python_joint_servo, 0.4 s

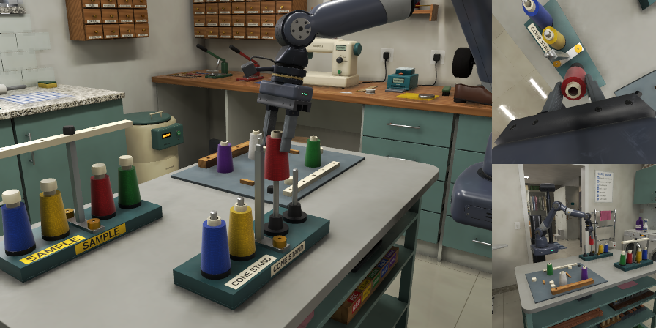R joints -47 44 60 6 66 -28, 450 447 1029, 6 19 -98, 95 -30 0, 44. Torso joints 522. Base. Camera -32 1207 1274, 56 -77 -31, -81 -59 -1
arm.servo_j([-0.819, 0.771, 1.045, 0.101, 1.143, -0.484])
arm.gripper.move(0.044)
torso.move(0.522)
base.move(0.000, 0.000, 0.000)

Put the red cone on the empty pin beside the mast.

arm.servo_j([-0.818, 0.789, 1.069, 0.104, 1.101, -0.490])
arm.gripper.move(0.034)
